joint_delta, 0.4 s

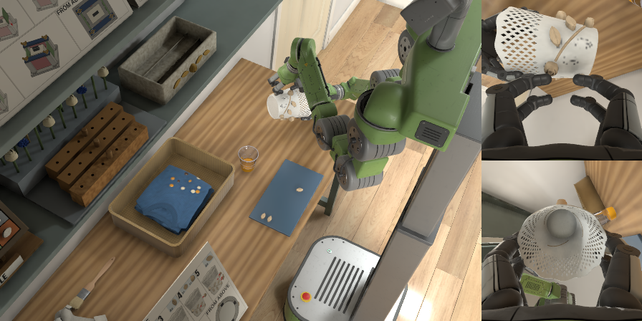R joints 50 -10 56 4 137 -135 130, 437 -246 161, 57 81 14, -33 38 -86, 112, tips 18 -64 147, 18 64 147, -18 64 147, -18 -62 147. L joints -45 7 62 41 32 -109 -45, 495 -202 240, 27 -20 -94, 57 82 -1, 28, tips 18 23 131, 18 -22 130, -18 -22 131, -18 22 131. Torso joints 821. Base. Camera -22 1138 1606, 28 -55 -78, -87 -49 3

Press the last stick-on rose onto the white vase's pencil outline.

R500501498499503498500485t499526503i502457501m502457501r502536501 L499504493509503492505501t500499500i500500501m500500500r500500500 B500500500
